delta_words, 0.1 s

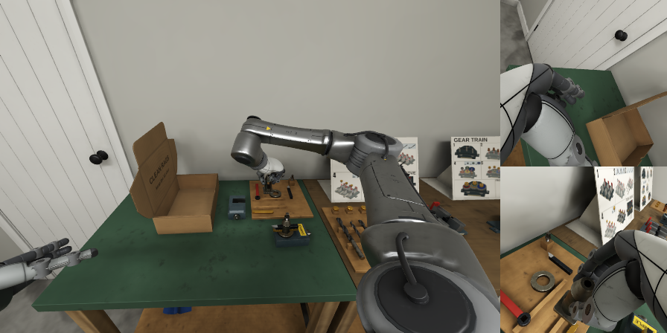R 73 406 616, -6 95 30, 94 -4 33, 22, tips 16 32 134, 26 70 135, 7 70 135, -11 47 60. L -340 314 238, 46 29 84, 86 -37 -34, 104, tips 9 10 133, 25 -112 135, 6 -113 135, -11 -113 131. Base. Camera 572, 0 49 87, 100 0 0

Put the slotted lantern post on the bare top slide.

R left 41 down 23 away 22 tipnear 3 cw 8 tipleft 3 close 15t501526491i498487496m499487495r500499500 L right 0 tipaway 0
